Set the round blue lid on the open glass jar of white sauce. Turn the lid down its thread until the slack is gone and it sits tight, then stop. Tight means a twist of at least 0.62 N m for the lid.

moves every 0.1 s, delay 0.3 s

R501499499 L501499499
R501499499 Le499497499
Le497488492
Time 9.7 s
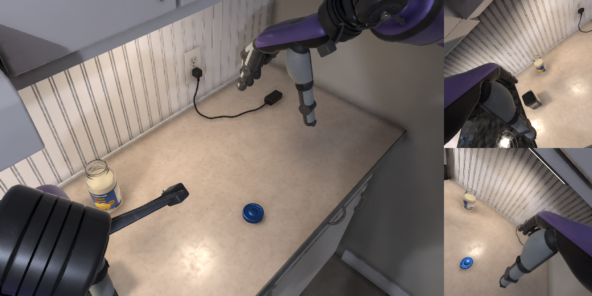C546 R532636417500600500429500570168t526482716i537682718m507683719r478684713l451681680e661609437 L440642312500600500571500430168t526518716i537318718m507317719r478316713l451319680e429641199

Le496481487
Le496480485
Le497480485
Le498480486
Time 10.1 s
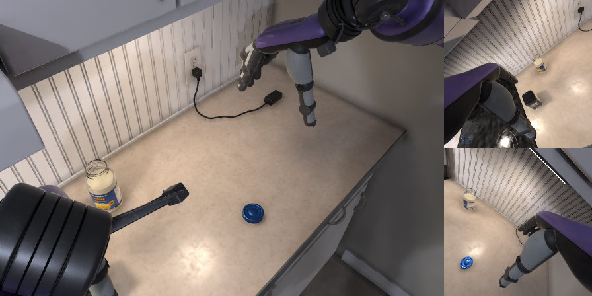C546 R532636417500600500429500570168t526482716i537682718m507683719r478684713l451681680e661609437 L440642312500600499571500430168t526518716i537318718m507317719r478316713l451319680e428638197

Le498481486
Le499481488
Le499482487
Le500481490
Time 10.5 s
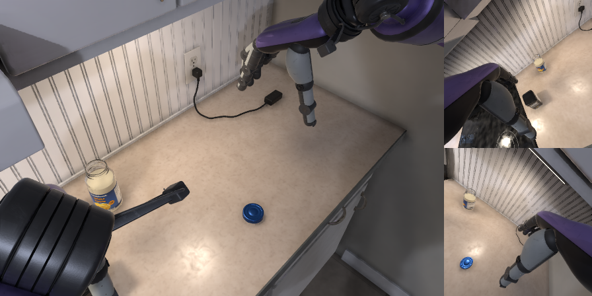C546 R532636417500600500429500570168t526482716i537682718m507683719r478684713l451681680e661609437 L440642312500600498571499430168t526518716i537318718m507317719r478316713l451319680e427627190

Le500483490
Le501481492
Re495504500 Le501482492
Re494505500 Le501484494
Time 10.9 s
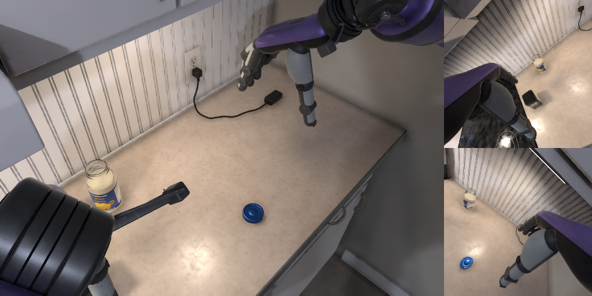C546 R532636417500600500429500570168t526482716i537682718m507683719r478684713l451681680e661609437 L440642312500600498571499430168t526518716i537318718m507317719r478316713l451319680e426617183

L501499498
hold
hold
hold
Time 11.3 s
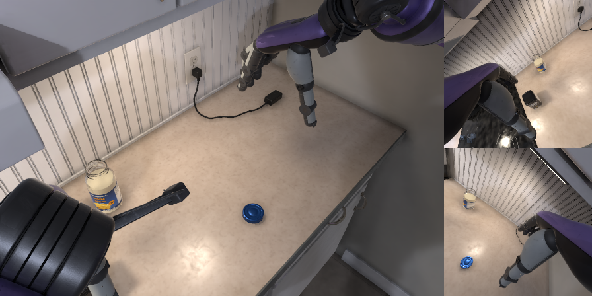C546 R532636417500600500429500570168t526482716i537682718m507683719r478684713l451681680e661609437 L440642312500600499571499430168t526518716i537318718m507317719r478316713l451319680e427608178

hold
R500500498t500505501i500495501m500495500r500495500l500497502 L502501500501500500500t500496501i500505501m500505500r500505500l500503502
R499506493500499500500t500511501i500488501m500488500r500488500l500491505 L503510501504500497500t500489501i500512501m500512500r500512500l500509505
R497513488t500512501i500486501m500488500r500488500 L504521503507500494500i500514501m500512500r500512500
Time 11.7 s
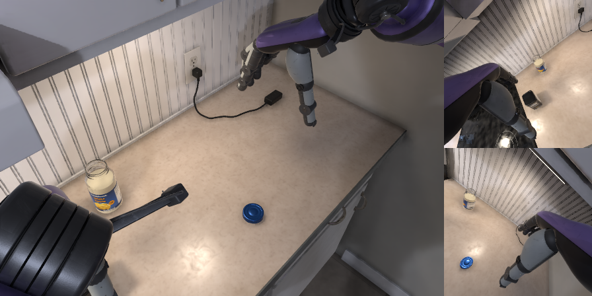C546 R532636417500600500429500570168t526482716i537682718m507683719r478684713l451681680e661609437 L440642312500600500571500430168t526518716i537318718m507317719r478316713l451319680e427608177

R495521482500498500500t500513500i500489500m500488500r500488500l501493504 L503532506509499491500t500487500i500511500m500512500r500512500l501507504
R493525479500497500500t500512500i500489500m500488500r500488500l501491504 L500537512511499490500t500488500i500511500m500512500r500512500l501509504
R493528478500497500500t500513500i500489500m500488500r500488500l501490504 L491532521511499489500t500487500i500511500m500512500r500512500l501510504
R493528478500497500500t500513500i500489500m500488500r500488500l500489504 L482523528512499490500t500487500i500511500m500512500r500512500l500511504
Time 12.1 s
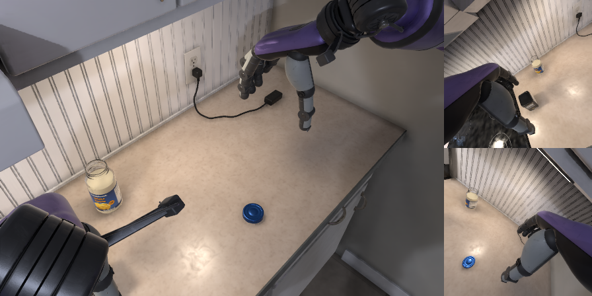C546 R531640414500600500428500569150t526493718i537668720m507671719r478672713l451672685e661610437 L442648314505600506571500430151t526508717i537332720m507329719r478328713l451328685e427611174

R493527477t500513500i500489500m500488500r500488500l500488503 L475515532512499490500t500487500i500511500m500512500r500512500l500512503
R494527477499497500500t500511500i500489500m500488500r500488500l499488501 L473511533513498490500t500495500i500499500m500504500r500506500l499503501
R494527478499497500500t500511500i500489500m500488500r500488500l499493499 L471507533514497491500t500492500i500503500m500502500r500505500l499499499
R494528479500497500500t500510500i500489500m500488500r500488500 L470506533514497491500t500497500i500503500m500504500r500504500
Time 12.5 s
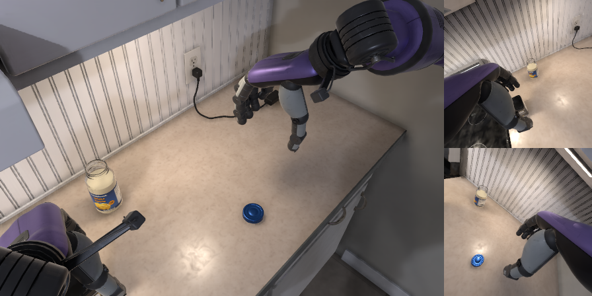C546 R528652405500600501425500566119t526510718i537655720m507656719r478657713l453655691e657616437 L438660325521596519571499430121t527491717i537345720m507344719r478343713l453345691e428623168

R494528479499497501500t500510500i500489500m500488500r500488500l499494499 L470505533514497491500t500496500i500503500l499497498
R494529480499497501500t500509500i500495500m500495500r500495500l500497500 L470505533513496492500i500504500m500505500l498495498
R495530481499497500500t500502500i500495500m500495500r500495500l500496500 L470505533514496492500t500492500m500501500l498496498
R495530482t500502500i500496500m500496500r500497500l500496500 L471506534514496492500t501482499i500509499m500503499l498495497
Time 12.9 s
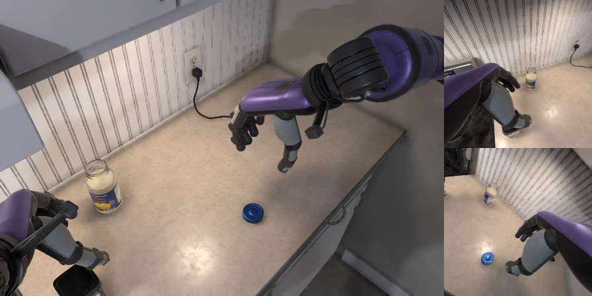C546 R525664396500600501423500563091t526523718i537641720m507641719r478641713l452645691e653621436 L427663341536587533570497429107t527483717i537350720m507350719r478351713l454353693e428632171

R496531483500498500500t500499500i500499500m500499500 L470509533513495492500t500497500i500501500m500502500
R496532485500497500500t500508499i500496499m500499499 L471511533513495491500t499507500m500501500l499495498
R498534489499497501500t500503500i500499500m500499500 L474515534513495491500i500497500l500498499
R499533492499497501500t500505500i500495500m500497500 L478521532512495491500m500499500
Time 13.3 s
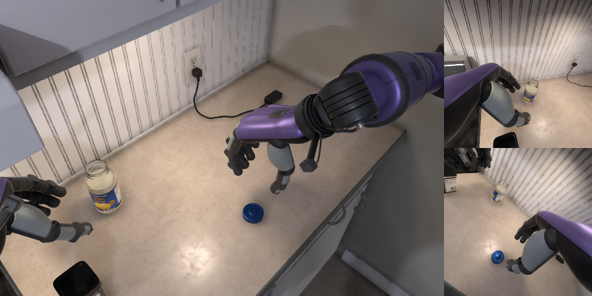C546 R522677389500600500421500561079t526528718i537634720m507634719r478634713l452639691e649628435 L415665357548574546570498429091t527472717i537356719m507354719r478352713l452351693e429640178

R500530495t500510499i500494499m500495500 L485526524512495491500t500502500
R500524496499499501500t500499500i500501500m499500500 L491528516512495491500
R501517496m500502500 L495525509510494493500
R501511497 L498518505508495495500
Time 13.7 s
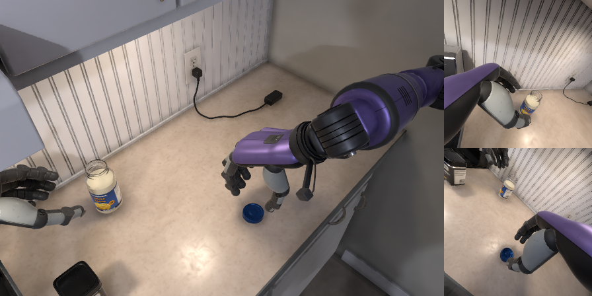C546 R521692385500600501418500557072t527533717i536631720m507632719r478634713l452637691e648636434 L405671371559558557570498429102t526482717i537354719m507354719r478352713l452349691e431652191

R501505499500500500500 L500508502504496497500
L500503500
hold
L502499499
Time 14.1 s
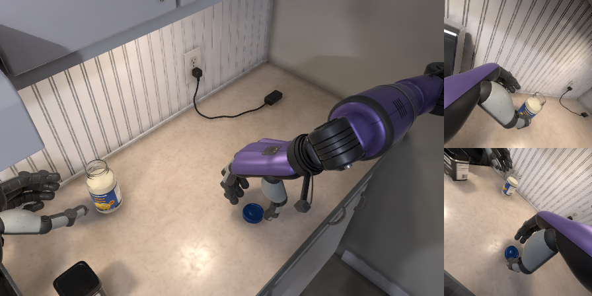C546 R520699384500600500418500557074t526532717i537632720m507633719r478634713l452637691e649640434 L403679376562544565573500431103t526483717i537354719m507354719r478352713l452349691e436666194

R501500499i500499500r500498500l500498500
R502502499t500504500i500498500m500499500
R502503500t500500501i500499500m500501500
R503504501t500503500i500498500m500499500
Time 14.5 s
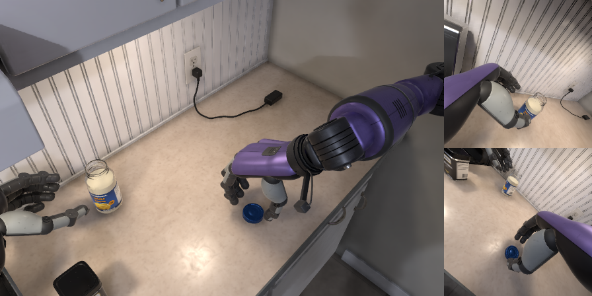C546 R520699384500600500418500557074t526532717i537632720m507633719r478634713l452637691e649641434 L403680376561544566574500433103t526483717i537354719m507354719r478352713l452349691e436667193

R502504501t500499500i501500500m500498500
R502504499500500501500
R501504499
R501505499
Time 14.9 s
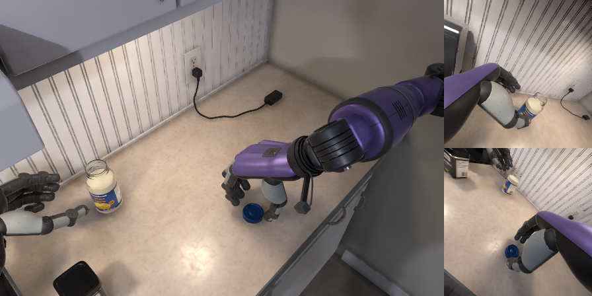C546 R521701384500600500418500557072t526534718i537631719m507633719r478632713l452635691e650641434 L403680376561544566574500433103t526483717i537354719m507354719r478352713l452349691e436666193

R500505499i499500500
R501505499
R501505499
R501505499
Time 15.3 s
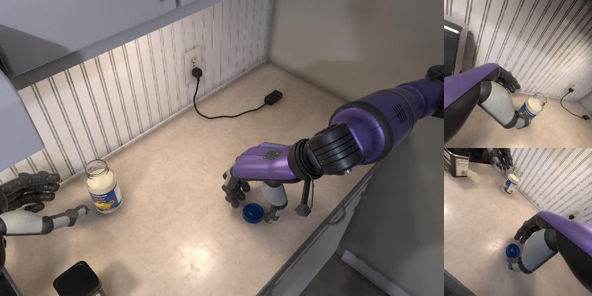C546 R521703384499600500418499557071t526533718i537631720m507631719r478632713l452635691e652643434 L403680376561544566574500433103t526483717i537354719m507354719r478352713l452349691e436666193

R501505499
R501504499
R501505499
R501499499 L502499499
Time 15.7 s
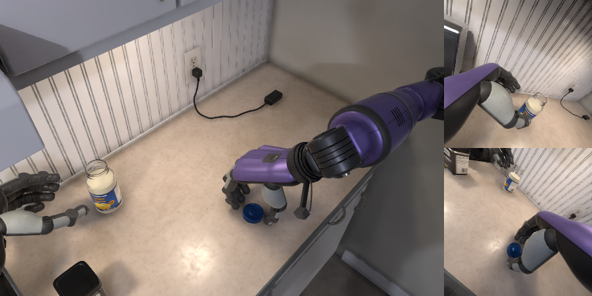C546 R521706384500600500418500557071t526533718i536631719m507631719r478632713l452635691e652644433 L403680376561544566574500433103t526483717i537354719m507354719r478352713l452349691e436666193

hold
hold
hold
hold
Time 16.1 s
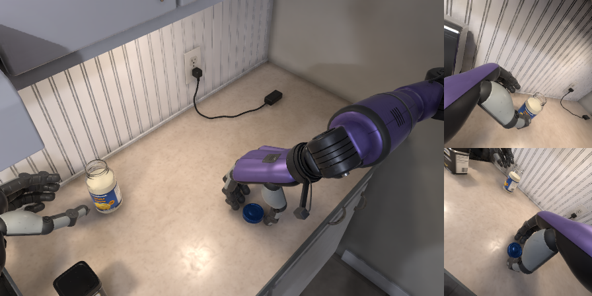C546 R521706384500600500418500557072t526533717i536631719m507631719r478632713l452635691e652644433 L403680376561544566574500433103t526483717i537354719m507354719r478352713l452349691e436666193

hold
Rt500501500i500499500r500496500l500496500
Rt500504500i500497500m500499500
Rt500508499i500496499m500498499
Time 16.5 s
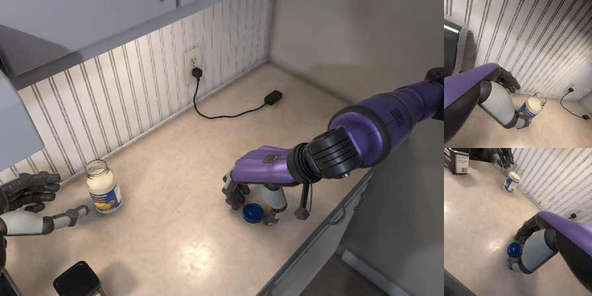C546 R521706384500600500418500557071t526533717i536631719m507631719r478632713l452635691e652644433 L403680376561544566574500433103t526483717i537354719m507354719r478352713l452349691e436667193

Rt500509499i500495499m500498500
Rt500508499i500496499m500497500
Ri500497500
Rt500498501i500500501r500497500l500497500
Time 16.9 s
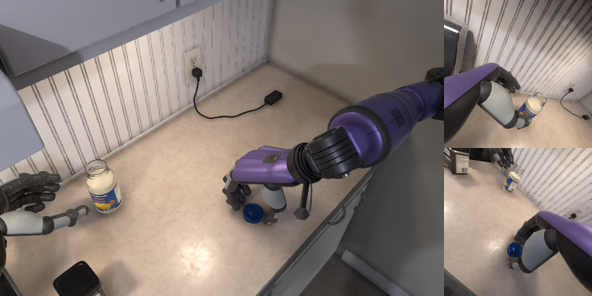C546 R521706384500600500418500557064t526538717i536627719m507630718r478628713l451632691e652644433 L403680376561544566574500433103t526483717i537354719m507354719r478352713l452349691e436667193

Rt500500501i500503501m500496500r500495500l500496500
Rt500495501r500495500l500496500
Rm500496500r500495500l500495500
Rm500496500r500495500l500495500
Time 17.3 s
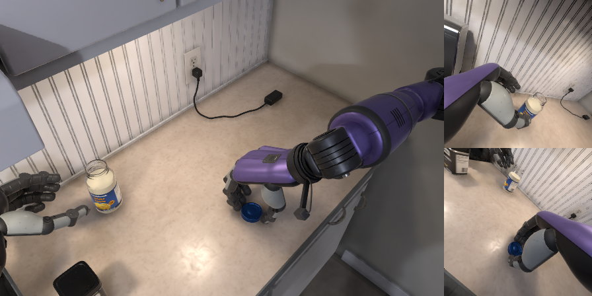C546 R521706384499600500418499557058t526542717i536625719m507627719r478627713l451630691e652644433 L403680376561544566574500433103t526483717i537354719m507354719r478352713l452349691e436667193

Rt500498500m500496500r500495500l501495500
Rm500496500r500495500l501495500
Rm500496500r500495500l500495500
Rm500496500r500495500l500495500
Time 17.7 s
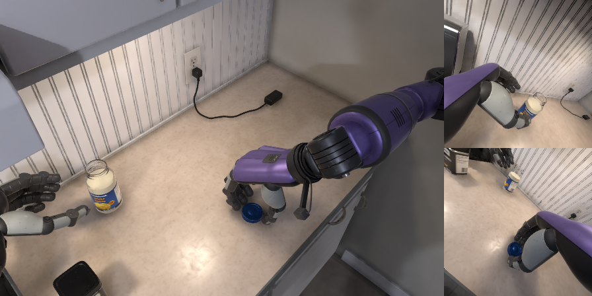C546 R521706384500600500418500557059t526539717i536628719m507622719r478620713l451624691e652644433 L403680376561544566574500433103t526483717i537354719m507354719r478352713l452349691e436667193

Rt500501500i500499500m500501500r500503500l500502500
Rt500505500i500498500m500501500
Rt500509499i500496500
Rt501509498i500496499m500498499
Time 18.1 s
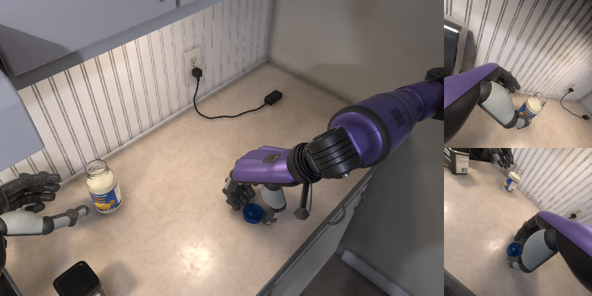C546 R521706384500600500418500557059t526538717i536628719m507618719r478614713l452618691e652644433 L403680376561544566574500433103t526483717i537354719m507354719r478352713l452349691e436667193

Rt500506499m500497499
Rt500506499i500496499m500493498r500498500l500498500
Rm500493499
hold
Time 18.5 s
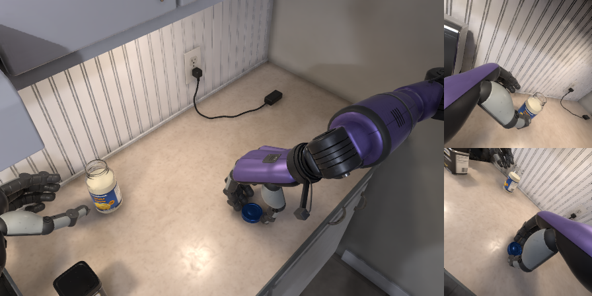C546 R521706384500600500418500557053t527543717i536624719m507621719r478619713l452622691e652644433 L403680376561544566574500433103t526483717i537354719m507354719r478352713l452349691e436667193

Rt499507499
Ri500499500
hold
hold
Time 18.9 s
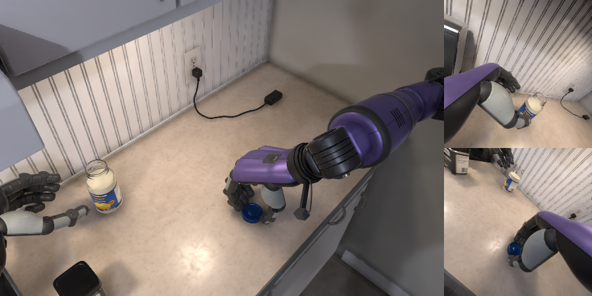C546 R521706384499600500418499557052t527542717i536622719m507619719r478617713l452620691e652644433 L403680376561544566574500433103t526483717i537354719m507354719r478352713l452349691e436667193

R501499498
hold
R501499498
hold
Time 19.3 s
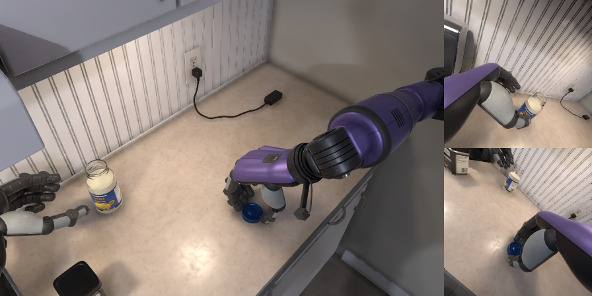C546 R521706384499600500418499557052t527542717i536622719m507619720r478617713l452620691e652644433 L403680376561544566574500433103t526483717i537354719m507354719r478352713l452349691e436667193

hold
L505502504
L510506510
L516511518
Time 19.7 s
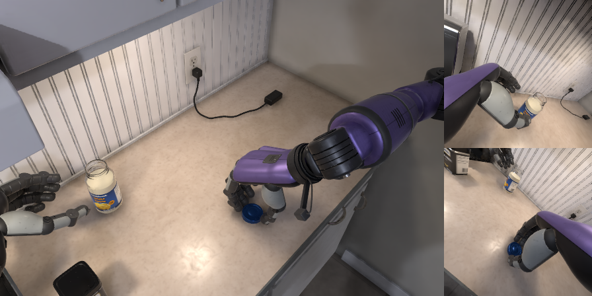C546 R521706384499600500418499557052t527542717i536622719m507619720r478617713l452620691e652644433 L403680376561544566574500433103t526483717i537354719m507354719r478352713l452349691e436667193

L518513522
L521513523
L521511522
L520509519e506505527
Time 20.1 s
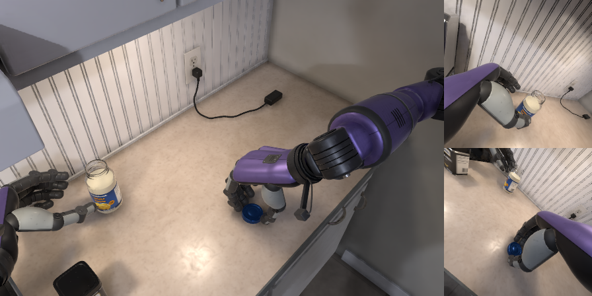C546 R521706384499600500418499557052t527542717i536622719m507619720r478617713l452620691e652644433 L408684382561544566574499432103t526483717i537354719m507354719r478352713l452349691e437668196

L517507516t500495500i500505500m500504500r500504500l500504500
L512504512m500505500r500505500l500505500
L509503508t500495500i500505500r500505500l500505500
L505501503t500496500i500505500m500505500r500505500l500505500
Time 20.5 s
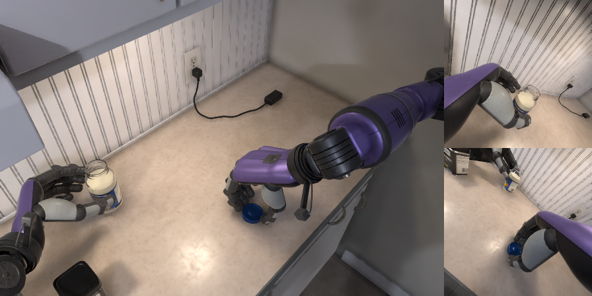C546 R521706384499600500418499557052t527542717i536622719m507619720r478617713l452620691e652644433 L416689391561544566573499432103t526483717i537354719m507354719r478352713l452349691e439671203

Lt500496500i500505500m500505500r500505500l500505500
Rt499508499i500498500m500493498r500499500l500499500 L501498499t500496500i500505500m500505500r500505500l500505500
Lt500496500i500505500m500505500r500505500l500505500
Lt500496500i500505500m500505500r500505500l500505500
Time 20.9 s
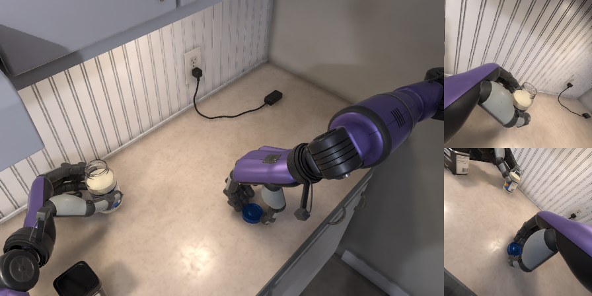C546 R521706384499600500418499557052t527542717i536622719m507619720r478617713l452620691e652644433 L419691394561544566574499432090t526477717i537361719m507360719r478359713l452356691e440671206

Lt500496500i500505500m500505500r500505500l500505500
Lt500496500i500505500m500505500r500505500l500505500
Lt500501500i500505500m500505500r500505500l500505500
L501498499i500505500m500505500r500505500l500505500
